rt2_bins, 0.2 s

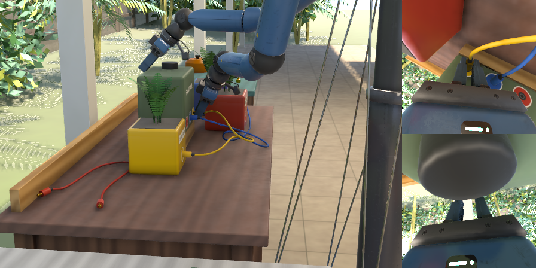R 762 98 1070, 55 37 -74, -56 83 0, 30. L 598 -10 912, 54 -3 -84, -52 78 -36, 16. Base. Camera -719 1469 1361, 64 -72 -26, -75 -66 -1

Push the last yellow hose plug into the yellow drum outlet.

0 125 126 122 126 133 128 174 133 131 128 129 126 128 255 128 128 128
